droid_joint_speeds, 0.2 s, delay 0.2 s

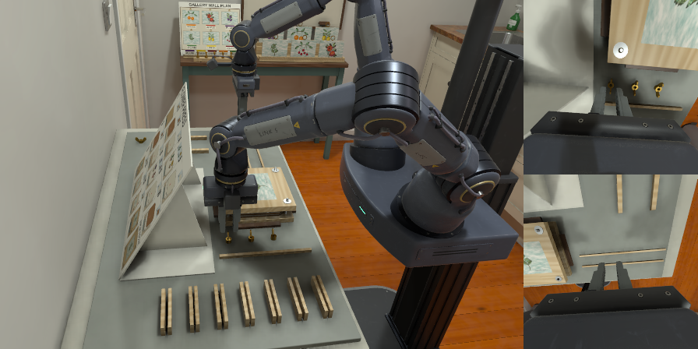R joints -44 36 -66 100 15 58 -23, 448 -271 159, 0 -1 -100, 1 -100 1, 20. L joints 6 51 27 87 -47 61 -48, 526 117 61, 0 0 -100, -100 0 0, 18. Torso joints 533. Base. Camera 619 835 656, -18 -83 -53, -98 17 7

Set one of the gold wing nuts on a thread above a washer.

[0.00, 0.00, 0.00, 0.00, 0.00, 0.00, 0.00, 0.82, 0.00, 0.06, -0.04, 0.01, -0.04, -0.07, 0.03, 0.85, 0.000, 0.000, 0.000, 0.00]
